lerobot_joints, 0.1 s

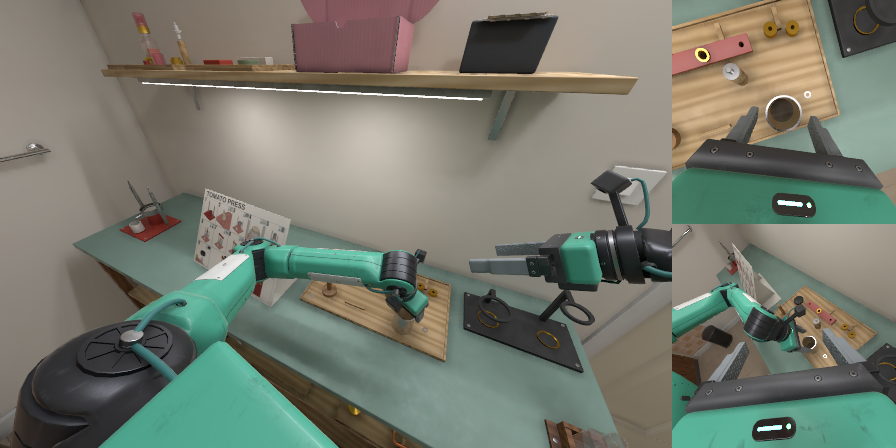R joints 57 24 -30 119 -96 87 12, 510 -17 385, 13 81 -58, 91 -33 -25, 110. L joints 57 36 -69 119 -132 91 55, 540 97 111, 36 -12 -93, -32 -95 0, 74. Torso joints 629. Base. Camera 128 49 656, 67 46 -58, 56 -83 0
{"right_j1.pos": 56.6, "right_j2.pos": 23.8, "right_j3.pos": -29.9, "right_j4.pos": 119.3, "right_j5.pos": -96.1, "right_j6.pos": 86.8, "right_j7.pos": 12.4, "right_grip.pos": 100, "left_j1.pos": 56.8, "left_j2.pos": 35.6, "left_j3.pos": -68.8, "left_j4.pos": 119.3, "left_j5.pos": -132.3, "left_j6.pos": 90.6, "left_j7.pos": 55.3, "left_grip.pos": 67, "t1.pos": 629.3, "forward.pos": 0.0, "left.pos": 0.0, "turn_left.pos": 0.0}

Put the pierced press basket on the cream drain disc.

{"right_j1.pos": 56.6, "right_j2.pos": 23.8, "right_j3.pos": -29.9, "right_j4.pos": 119.3, "right_j5.pos": -96.1, "right_j6.pos": 86.8, "right_j7.pos": 12.4, "right_grip.pos": 100, "left_j1.pos": 56.2, "left_j2.pos": 35.2, "left_j3.pos": -69.4, "left_j4.pos": 117.9, "left_j5.pos": -133.3, "left_j6.pos": 89.4, "left_j7.pos": 54.8, "left_grip.pos": 67, "t1.pos": 629.2, "forward.pos": 0.0, "left.pos": 0.0, "turn_left.pos": 0.0}
